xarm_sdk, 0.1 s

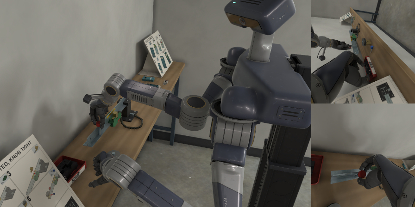R 593 -38 136, -1 0 -100, 82 -57 -1, 24, tips 15 27 125, 24 66 125, 5 65 125, -10 43 56, -22 41 51. L 468 247 113, 71 1 -71, -4 100 -2, 20, tips 15 -22 124, 15 -71 125, 7 -44 74, -10 -40 66, -21 -39 59. Base. Camera 133 860 721, 21 -87 -44, -96 -26 5
right.set_servo_cartesian([592.7, -38.0, 135.8, -179.5, 0.4, 55.5])
right.set_gripper_position(209)
right.move_thumb(14.6, 26.8, 124.6)
right.move_index(23.8, 65.6, 124.9)
right.move_middle(5.4, 65.2, 125.1)
right.move_ring(-10.0, 43.4, 55.7)
right.move_little(-21.8, 41.4, 51.3)
left.set_servo_cartesian([467.7, 247.5, 113.2, -178.0, 45.1, -176.5])
left.set_gripper_position(181)
left.move_thumb(15.1, -22.2, 124.2)
left.move_index(15.0, -71.4, 125.0)
left.move_middle(6.5, -43.8, 73.9)
left.move_ring(-10.0, -40.3, 66.0)
left.move_little(-21.1, -39.3, 59.4)
base.move(0.0, 0.0, 0.0)

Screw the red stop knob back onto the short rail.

right.set_servo_cartesian([593.0, -38.7, 136.1, -179.6, 0.2, 76.4])
right.set_gripper_position(253)
right.move_thumb(13.8, 24.6, 124.7)
right.move_index(23.8, 68.9, 125.0)
right.move_middle(5.4, 67.3, 125.1)
right.move_ring(-10.4, 42.8, 55.8)
right.move_little(-21.2, 41.0, 51.7)
left.set_servo_cartesian([467.7, 247.6, 113.0, -178.0, 45.1, -176.5])
left.move_thumb(15.3, -23.1, 124.2)
left.move_index(14.8, -71.8, 125.4)
left.move_middle(6.5, -43.9, 74.1)
left.move_ring(-10.1, -40.3, 66.1)
left.move_little(-20.7, -39.3, 59.4)
